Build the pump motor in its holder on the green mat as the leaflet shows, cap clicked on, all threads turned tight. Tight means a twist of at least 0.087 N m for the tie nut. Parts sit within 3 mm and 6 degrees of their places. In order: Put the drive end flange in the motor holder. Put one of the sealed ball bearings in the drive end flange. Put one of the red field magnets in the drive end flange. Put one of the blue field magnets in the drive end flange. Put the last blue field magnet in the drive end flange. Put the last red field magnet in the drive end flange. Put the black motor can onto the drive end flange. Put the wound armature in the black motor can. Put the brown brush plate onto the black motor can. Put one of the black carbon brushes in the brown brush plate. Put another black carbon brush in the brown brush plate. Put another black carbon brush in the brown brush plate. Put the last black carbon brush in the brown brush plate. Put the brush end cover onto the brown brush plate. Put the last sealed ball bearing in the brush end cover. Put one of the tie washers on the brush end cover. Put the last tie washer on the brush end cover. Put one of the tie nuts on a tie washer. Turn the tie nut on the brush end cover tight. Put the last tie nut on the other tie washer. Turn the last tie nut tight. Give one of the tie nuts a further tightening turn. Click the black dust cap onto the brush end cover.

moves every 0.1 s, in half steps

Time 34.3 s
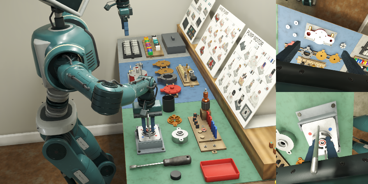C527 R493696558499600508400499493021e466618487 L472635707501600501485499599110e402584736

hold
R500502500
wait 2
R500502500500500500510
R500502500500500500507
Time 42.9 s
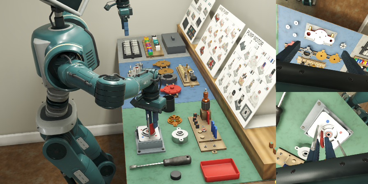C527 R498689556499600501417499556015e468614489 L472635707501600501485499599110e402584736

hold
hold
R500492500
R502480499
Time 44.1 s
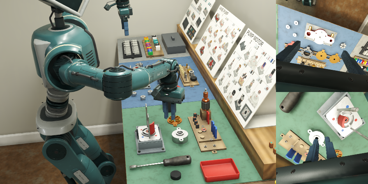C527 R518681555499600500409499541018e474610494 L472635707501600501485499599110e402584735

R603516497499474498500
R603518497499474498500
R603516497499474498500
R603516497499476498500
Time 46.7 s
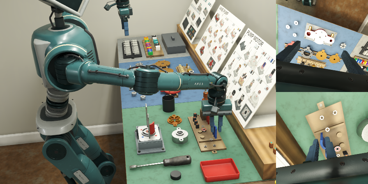C527 R560699554499600500400499505014e496621521 L472635707501600501485499599110e402584736

R500500500500500500495
hold
R500500500500500500497
hold
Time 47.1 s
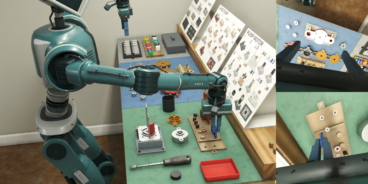C527 R560699554499600500400499505008e496621521 L472635707501600501485499599110e402584736

R500498500
R500490500
R500478500
R500456500e496474495
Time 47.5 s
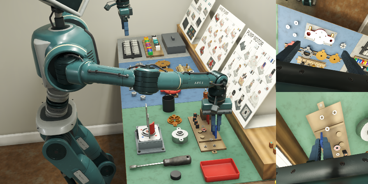C527 R560697554499600500400499505007e495621521 L472635707501600501485499599110e402584736

R497438499e497464492
R496428499e494462489
R490430502500498500500e491466486
R476446504500492500500
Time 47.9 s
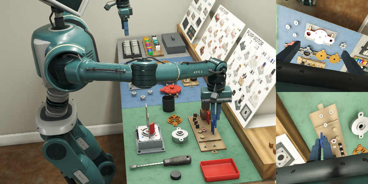C527 R559683554500600500400500505007e494613519 L472635707501600501485499599110e402584735

R455466506500484500500
R429478509500474500500
R407482513500466500500
R393484515501462502500e455486442
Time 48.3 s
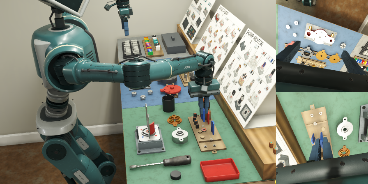C527 R546677555500600500401500488007e487610509 L472635707501600501485499599110e402584735

R391484516501462502500e456486448
R388486515501460502500e458488456
R388488515499460503500
R388486515500460500500
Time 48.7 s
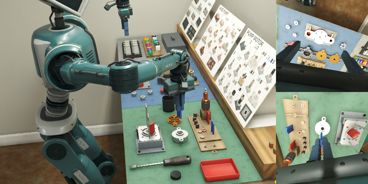C527 R522674559500600500408500460007e478607499 L472635707501600501485499599110e402584735

R391484516500460500500
R401488515501464502500
R417496513499470503500
R443512508501480502500
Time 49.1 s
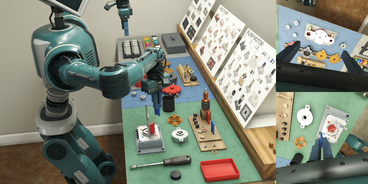C527 R502671562500600500421500438007e472608493 L472635707501600501485500599110e402584736

R465530504501488502500
R484550502501494502500e502510499
R494560502
R500552500
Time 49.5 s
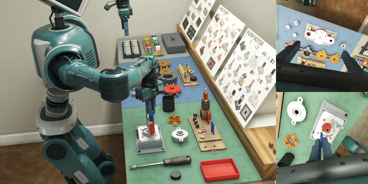C527 R497680562499600501425500434007e472611492 L472635707501600501485499599110e402584735

R500534500
R500516500
hold
hold
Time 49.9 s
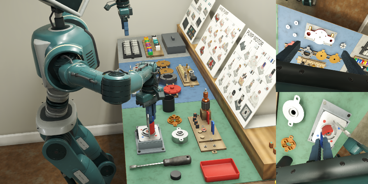C527 R497685562499600501425500434007e473612493 L472635707501600501485499599110e402584735

hold
R500502500
R500506500498498501500
R500510500
R500512500
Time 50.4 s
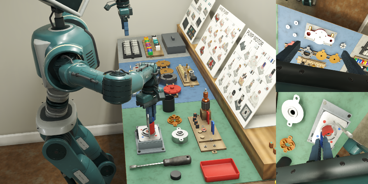C527 R497686562499600500426499433007e473613493 L472635707501600501485499599110e402584735

R500512500
R500510500
hold
hold
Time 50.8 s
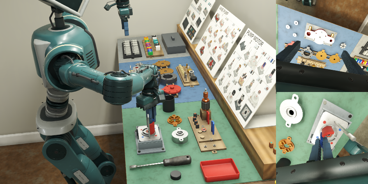C527 R497688562499600500426499433007e474613494 L472635707501600501485499599110e402584735

hold
R500502500
R500504500
R500506500
R500504500500500500508
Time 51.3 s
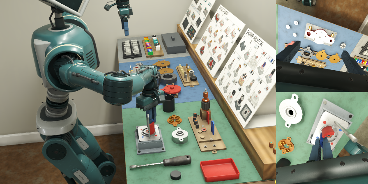C527 R497689562499600500426499433007e474614494 L472635707501600501485499599110e402584735

hold
hold
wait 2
R500492500
R500480500
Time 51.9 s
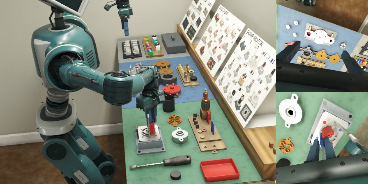C527 R497688562499600500426499433015e474614494 L472635707501600501485499599110e402584735

R503464501
R506456500500502500500
R520462501500506500500
R537476502500510500503
